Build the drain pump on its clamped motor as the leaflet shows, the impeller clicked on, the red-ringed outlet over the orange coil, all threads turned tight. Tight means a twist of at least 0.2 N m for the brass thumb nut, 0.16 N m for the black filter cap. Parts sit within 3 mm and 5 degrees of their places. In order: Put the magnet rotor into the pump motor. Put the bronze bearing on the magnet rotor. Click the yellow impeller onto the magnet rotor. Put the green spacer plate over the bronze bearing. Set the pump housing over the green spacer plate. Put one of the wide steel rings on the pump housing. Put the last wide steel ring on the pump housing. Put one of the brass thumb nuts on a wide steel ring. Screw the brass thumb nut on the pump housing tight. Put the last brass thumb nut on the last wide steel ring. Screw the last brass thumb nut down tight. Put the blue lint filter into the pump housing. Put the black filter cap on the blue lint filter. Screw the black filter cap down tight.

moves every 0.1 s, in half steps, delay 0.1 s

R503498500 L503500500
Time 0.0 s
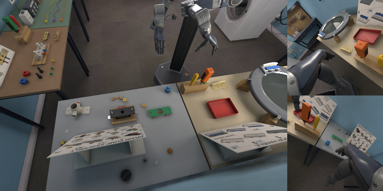C560 R537664450507600494504494400096t515488623i521606624m504606625r487607622l472604602e533670532 L609653427495600497402496520096t515512623i521394624m504394625r487393622l472396602e584624510

R503504500 L503504500
R501518502e500518500 L504518502e499518498
R503534503e500536500 L503536503e500536500
R503546503e501544502 L501546502e502546499
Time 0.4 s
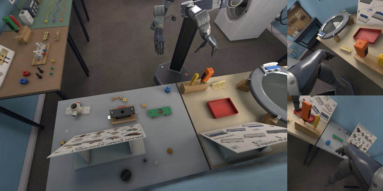C560 R537667450507600494504494400096t515488623i521606624m504606625r487607622l472604602e533672532 L610657428495600497402496520096t515512623i521394624m504394625r487393622l472396602e584625510

R503548500e505544503 L503548500e502546499
R503544500e504542502 L503544500e502544499
R503536500e497538497 L503536500e499538498
R501522502e488532492 L503522500e497528497
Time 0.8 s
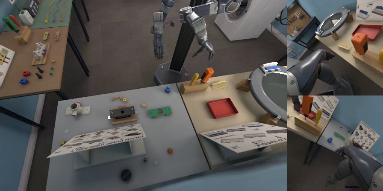C560 R537678450507600494504494400096t515488623i521606624m504606625r487607622l472604602e534684533 L609668427496600497402496520096t515512623i521394624m504394625r487393622l472396602e585637510

hold
hold
L503500503
R504500502
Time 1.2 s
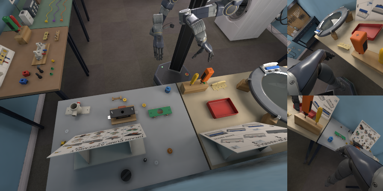C560 R537679450507600494504494400096t515488623i521606624m504606625r487607622l472604602e532685532 L609668427495600497402496520096t515512623i521394624m504394625r487393622l472396602e584639510

hold
hold
L502498499498500501500
L502498496497498503500
L501496492495498507500e501506489
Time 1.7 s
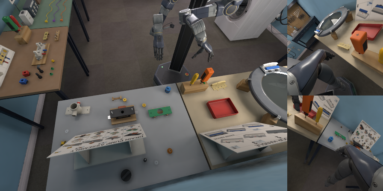C560 R537679450507600494504494400096t515488623i521606624m504606625r487607622l472604602e533685532 L609669427495600496402496520096t515512623i521394624m504394625r487393622l472396602e584639510

L499494486493496508500e503512485
L496494483490496510500e505514481
L497492480490496513500e505516481
L496490475487494516500e507518477
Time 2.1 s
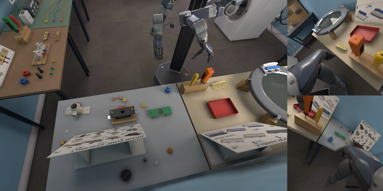C560 R537679450507600494504494400096t515488623i521606624m504606625r487607622l472604602e533685532 L608667423489599490402490517096t515512623i521394624m504394625r487393622l472396602e585641508

L493486472485494517500e508520475
L491484469484496518500e510522471
L488482466482496519500e512524470
L485480466481498521500e515526467
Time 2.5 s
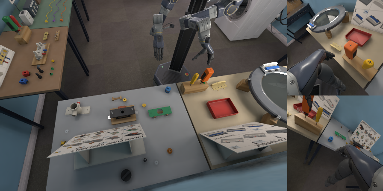C560 R537679450507600494504494400096t515488623i521606624m504606625r487607622l472604602e533685532 L605664416477595479403480515096t515512623i521394624m504394625r487393622l472396602e587645502

L482478465480500523500e518528465
L480476465480500523500e521530462
L477474465480502523500e524532460
L472472469480506523500e528534462
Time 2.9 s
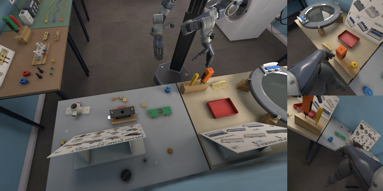C560 R537679450507600494504494400096t515488623i521606624m504606625r487607622l472604602e533686532 L600659408462586465408466518096t515512623i521394624m504394625r487393622l472396602e591651495

L469472474483510524500e533534461
L464476480483512524500e536534461
L460480489486516524500e540536463
L456484497489520522500e542536463
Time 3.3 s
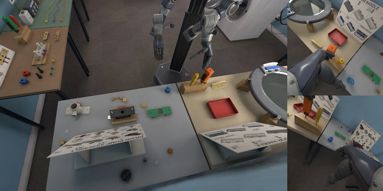C560 R537679450507600494504494400096t515488623i521606624m504606625r487607622l472604602e533685532 L591653402445573459417454530096t515512623i521394624m504394625r487393622l472396602e597659487

L453490505492522519500e546534465
L452498513497524518500e552534466
L455502521498528517500e555532466
L460506527500530516500e558530466
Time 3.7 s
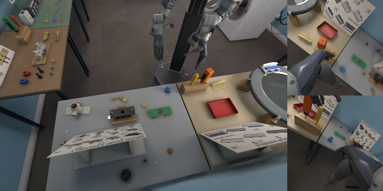C560 R537679450507600494504494400096t515488623i521606624m504606625r487607622l472604602e533685532 L578652404428561468432444547096t515512623i521394624m504394625r487393622l472396602e610668478

L470502527501532514500e560526462
L484490518500530516500e563518454
L503472503493528516500e565508450
L522452485484522515500e565500447
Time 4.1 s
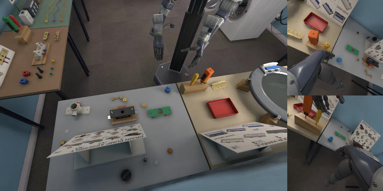C560 R537679450507600494504494400096t515488623i521606624m504606625r487607622l472604602e533686532 L573649408416552484450439561096t515512623i521394624m504394625r487393622l472396602e624672469

L539436471476518514500e566492445
L551428467470514511500e568488448
L556428471469512507500e572484452
L558432476471512505500e577482456
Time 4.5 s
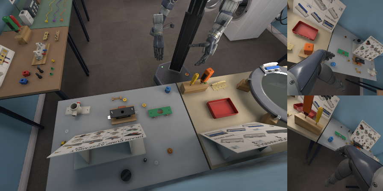C560 R537679450507600494504494400096t515488623i521606624m504606625r487607622l472604602e533686532 L581637402411543485462447576096t515512623i521394624m504394625r487393622l472396602e635671460

L559438484471512503500e581484463
L556444493469512499500e584482471
L551448500469514497500e589480477
L544450503469514494500e591474483
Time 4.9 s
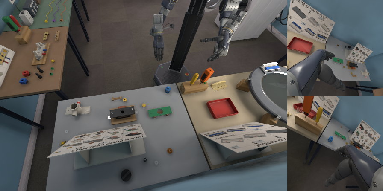C560 R537679450507600494504494400096t515488623i521606624m504606625r487607622l472604602e533686532 L593624399409539484470466589096t515512623i521394624m504394625r487393622l472396602e652667451

L533450509468514492500e594468486
L523456515466516489500e596462492
L514464517466518486500e597456496
L507474518468518482500e599448502
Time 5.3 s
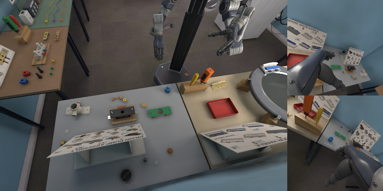C560 R537679450507600494504494400096t515488623i521606624m504606625r487607622l472604602e533686532 L600614401411542484479491597096t515512623i521394624m504394625r487393622l472396602e673660448

L502488519472518481500e598442511
L502506519478518482500e596438520
L507522518482516481500e591438530
L511532514488514482500e582438535
